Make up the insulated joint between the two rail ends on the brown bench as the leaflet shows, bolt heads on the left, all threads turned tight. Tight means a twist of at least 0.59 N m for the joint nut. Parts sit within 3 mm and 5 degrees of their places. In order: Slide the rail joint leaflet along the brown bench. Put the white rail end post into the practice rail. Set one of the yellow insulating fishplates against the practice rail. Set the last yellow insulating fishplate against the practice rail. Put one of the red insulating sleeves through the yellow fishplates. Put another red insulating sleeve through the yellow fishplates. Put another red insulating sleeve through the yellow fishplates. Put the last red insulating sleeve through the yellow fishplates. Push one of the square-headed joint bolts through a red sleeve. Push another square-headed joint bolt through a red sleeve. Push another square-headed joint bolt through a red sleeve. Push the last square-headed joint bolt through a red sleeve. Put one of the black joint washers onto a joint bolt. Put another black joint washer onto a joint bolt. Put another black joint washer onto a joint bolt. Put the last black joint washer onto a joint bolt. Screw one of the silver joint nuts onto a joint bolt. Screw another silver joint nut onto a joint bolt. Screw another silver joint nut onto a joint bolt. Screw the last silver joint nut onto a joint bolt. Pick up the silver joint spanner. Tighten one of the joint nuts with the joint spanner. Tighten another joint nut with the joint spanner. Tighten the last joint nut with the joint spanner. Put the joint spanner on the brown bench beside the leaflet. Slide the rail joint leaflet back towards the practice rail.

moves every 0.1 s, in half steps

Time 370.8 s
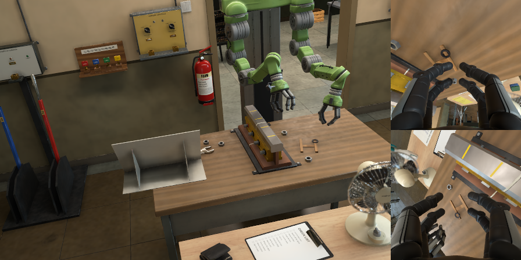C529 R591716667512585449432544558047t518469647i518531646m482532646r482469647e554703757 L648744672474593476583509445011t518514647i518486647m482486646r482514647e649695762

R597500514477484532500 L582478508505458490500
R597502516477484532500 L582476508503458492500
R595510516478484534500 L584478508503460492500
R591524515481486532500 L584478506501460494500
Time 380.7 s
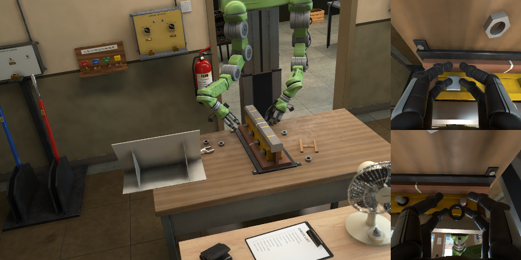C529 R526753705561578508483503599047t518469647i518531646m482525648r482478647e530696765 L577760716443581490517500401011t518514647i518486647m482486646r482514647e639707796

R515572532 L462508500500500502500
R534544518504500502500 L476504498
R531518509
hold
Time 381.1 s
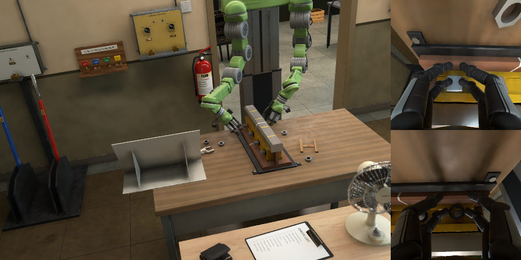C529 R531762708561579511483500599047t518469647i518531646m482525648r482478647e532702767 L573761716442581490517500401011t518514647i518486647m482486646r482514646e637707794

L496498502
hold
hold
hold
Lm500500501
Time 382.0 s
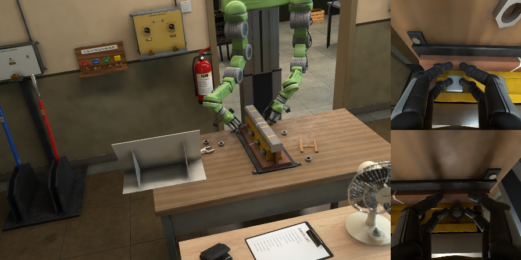C529 R534762709560579511482499598047t518469647i518531646m482525648r482478647e534702769 L573761716442581490517500401011t518514647i518486647m482487647r482514647e637707794

R518498504
R518500504 Lm500499500
R518500504
R516500506 Lm500498500
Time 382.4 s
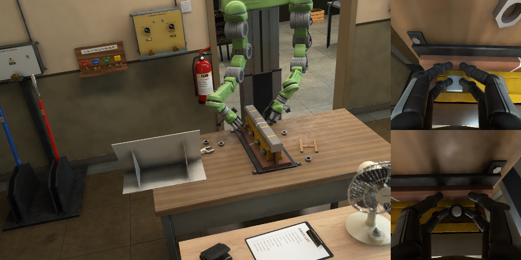C529 R537762710560579511482499598047t518469647i518531646m482525648r482478647e535703771 L573761716442581490517500401011t518514647i518486647m482486646r482514647e637707794

R510498505
hold
Lm500499501
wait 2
R500500502498500500500m500497499r500502499
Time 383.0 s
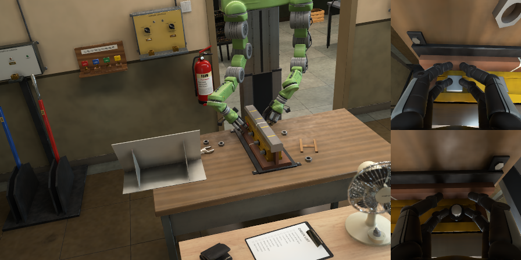C529 R539761710560579511482499598047t518469647i518531646m482525648r482478647e536703771 L573761716442581490517500401011t518514647i518486647m482486646r482514647e637707794

Rm500499500r500501500
Rt500499500i500501500m500501500r500499500
Rt500498500i500502500m500502500r500499500 Lm500498501
Rt500497500i500503500m500502500r500498500
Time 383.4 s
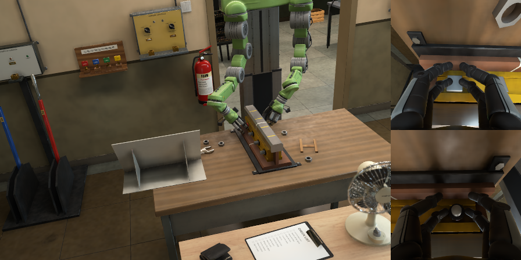C529 R539762710560579511482500598048t518468647i518532646m482527648r482476648e536703772 L573761716442581490517500401011t518514647i518486647m482486646r482514647e637707794

Rt500496500i500504500m500503500r500497500
Rt500498500i500502500m500503500r500497500
Rt500501500i500500501m500507499r500493499
Ri500498500m500505499r500492499
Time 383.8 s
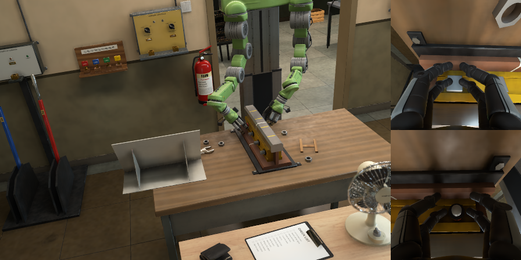C529 R539762710560579511482500598054t518465647i518535647m482530648r482473647e536703772 L573761716442581490517500401011t518514647i518486647m482486646r482514647e637707794

Rr500494499
R494500501499500508500t500501500i500499500
R486500501496500522500
R484500502494502523500
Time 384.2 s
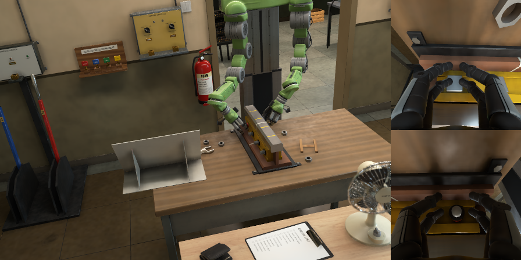C529 R537762710555583510482500598051t518467647i518533647m482534647r482467646e537703773 L573761716442581490517500401011t518514647i518486647m482486646r482514647e637707794

R490500503497502514500m500499500
hold
Lm500497501
hold
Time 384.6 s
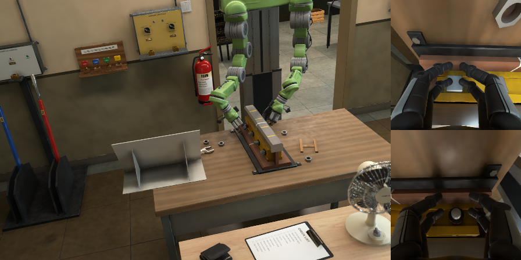C529 R536762710550586508483500599050t518467647i518533647m482533647r482467646e538704775 L573761716442581490517500401011t518514647i518486647m482486647r482514647e637707794

hold
Rt500503500i500497500m500496500r500503500
Rt500508500i500491500m500491500r500508500
Rt500512500i500488500m500487500r500512500
Rt500512500i500487500m500487500r500512500
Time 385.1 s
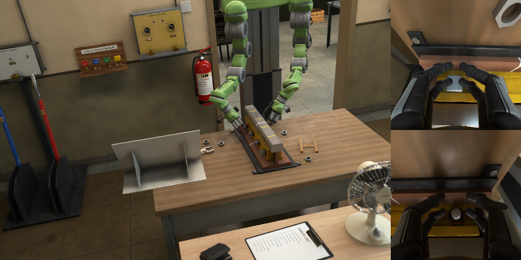C529 R536762710550586508483500599035t518474647i518526647m482525647r482473647e538704775 L573761716442581490517500401011t518514647i518486647m482486647r482514647e637707794

Rt500512500i500487500m500488500r500512500
Rt500505500i500494500m500493500r500510500
Rt500505500i500495499m500495499r500505500
Rt500502499i500497499m500496498r500502499
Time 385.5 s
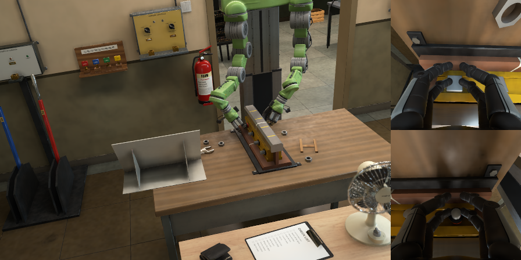C529 R536762710550586508483500599015t518485647i518515647m482516647r482484647e538704775 L573761716442581490517500401011t518514647i518486647m482486647r482514647e637707794

Rt500506498i500491497m500490496r500508497
Rt500509496i500485494m500483493r500514494
Rt500511495i500483492m500479491r500518492
Rt500507497i500489495m500481492
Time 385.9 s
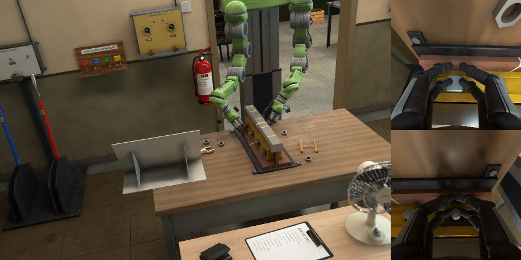C529 R536762710550586508483500599000t518492644i518504643m482514646r482485646e538704775 L573761716442581490517500401011t518514647i518486647m482486647r482514647e637707794

Rt500502499i500497498m500486494r500512495
Rt500496502i500506502m500495498r500503499
Rt500495501i500506502
Rt500497501m500495498
Rt500502499i500497499m500489496r500509497
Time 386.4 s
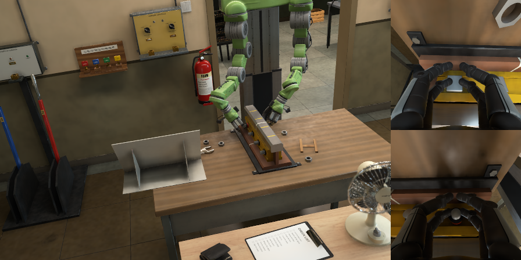C529 R536762710550586508483500599004t518488645i518509644m482514647r482484646e538704775 L573761716442581490517500401011t518514647i518486647m482486647r482514647e637707794

Rt500508497i500489496m500483493r500515494
Rt500509496i500487494m500480491r500518492
R504498502m500480491r500518492
R512496503t500499500i500501500m500489496r500509497
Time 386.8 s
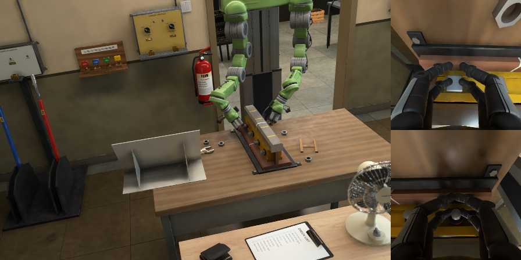C529 R536762710549587508483500599000t518492644i518504642m482513646r482485646e538704775 L573761716442581490517500401011t518514647i518486647m482486647r482514647e637707794

R516496504t500496502i500506502m500495498r500503499
R518498506t500496501 Lm500497502
R514498503t500499500i500501501m500492497r500506498
Rt500506498i500492497m500485494r500513495 Lr500500501
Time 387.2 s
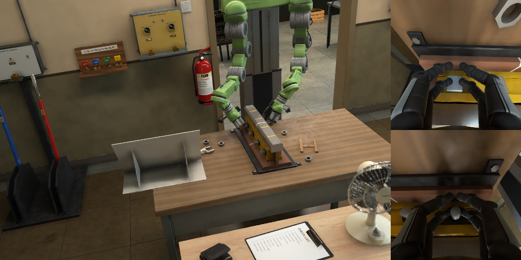C529 R538762711549587508483500599004t518489645i518509644m482514646r482484646e539704776 L573761716442581490517500401011t518514647i518486647m482486647r482514647e637707794

Rt500510496i500487494m500480491r500519492
Rt500508497 Lm500496501
Rt500503498i500495497m500484493r500514494
Rt500495501i500505502m500495498r500504498
Rt500495502i500506503m500495499r500503499
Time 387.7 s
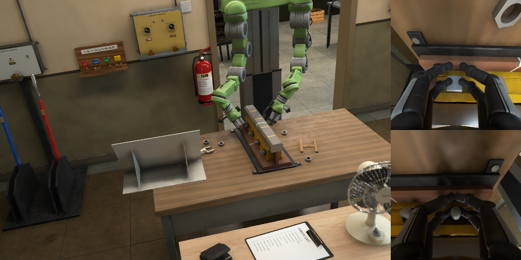C529 R538762711549587508483500599000t518491644i518505643m482514646r482485646e539704776 L573761716442581490517500401011t518514647i518486647m482486647r482513647e637707794

hold
Rt500500501i500501500m500493497r500506498
Rt500497500i500503500m500498498r500501499
Rt500489501i500513501m500508500r500493500 Lr500501500
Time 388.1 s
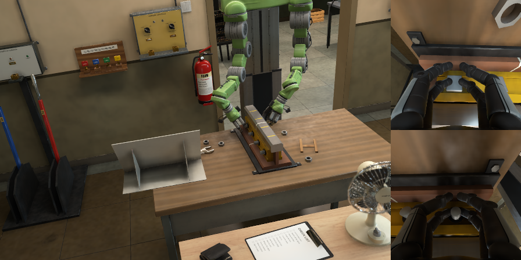C529 R538762711549587508483500599006t518488645i518509645m482514646r482484646e539704776 L573761716442581490517500401011t518514647i518486647m482486647r482513647e637707794

Rt500483501i500520502m500515501r500486501
Rt500486501m500516501r500486501
Rm500514500
Ri500504500m500506500r500496500
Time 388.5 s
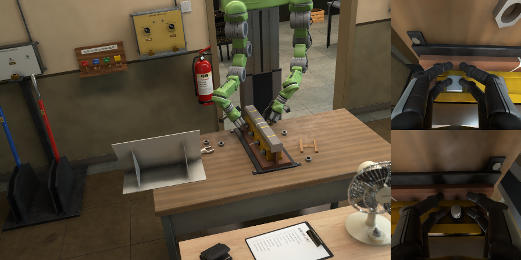C529 R539762711550586508483500599042t518470647i518529647m482531646r482471646e539704776 L573761716442581490517500401011t518514647i518486647m482486647r482514647e637707794

Rm500502500
R494498501m500499500 L498498502
R474488495m500498500 L512496503
R457472484501500494500 L528494505
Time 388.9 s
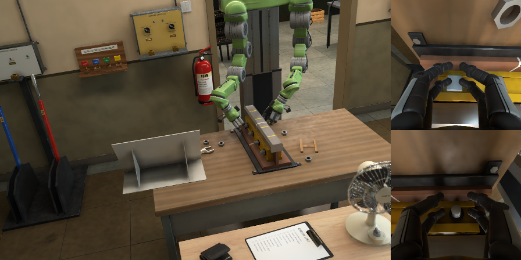C529 R536760710550586508483501599044t518470647i518530647m482531646r482470646e539704775 L574761716442581490517500401011t518514647i518486647m482484647r482514647e638707794

R472444463504502480500 L548490503500498498500m500500501
R500420444505502466500 L560486500502496498500m500502499
R525408434501504472500 L569484493506490497500m500503499
R537410433495504485500 L572484487509482493500
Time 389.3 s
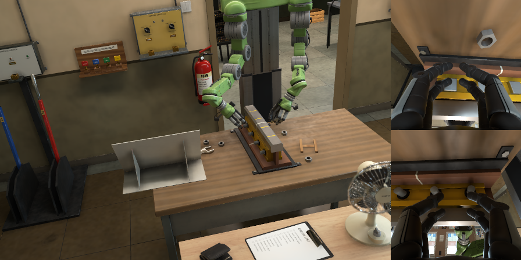C529 R537745698565576508485502599044t518470647i518530647m482530646r482470646e531694763 L586758715444582489522502402011t518514647i518486647m482485647r482514647e639706797

R548418446487500505500 L572480483511476491500
R556428461484496517500 L574482485513474491500
R565440472481488524500 L572482485513470491500
R573450475483480526500 L570482485513468489500
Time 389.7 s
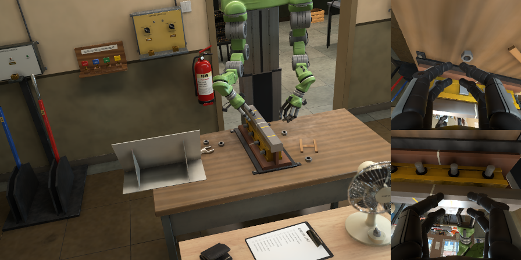C529 R548731690555584503479510597044t518470647i518530647m482530646r482470646e535690761 L601755712451586486541509409011t518514647i518486647m482486647r482514647e640704797

R580464480483474526500 L570482483513464487500
R586476485481470524500 L570482481513462487500
R585486494477472526500 L570482483513460487500
R580490504473474529500 L570482485513460489500
